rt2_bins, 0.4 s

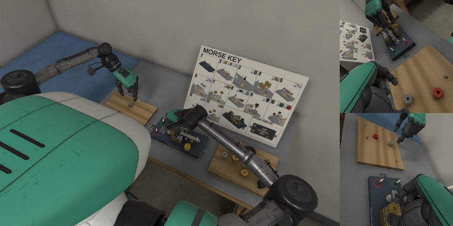R 461 9 75, 0 0 -100, 59 80 0, 10, tips 14 30 124, 15 65 126, 6 44 69, -10 41 62, -22 41 57. L 542 268 78, 0 0 -100, 3 100 0, 32, tips 15 -15 124, 15 -79 126, 6 -44 74, -10 -40 66, -21 -39 59. Base. Camera -45 -220 849, 58 28 -77, 44 -90 1

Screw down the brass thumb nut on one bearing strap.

0 128 128 128 128 128 128 212 120 117 130 132 139 130 128 128 128 128 128 128 128 128 128 128 128 128 128 128 128 169 128 128 128 128 128 128 128 128 128 128 128 128 128 128 128 128 128 128
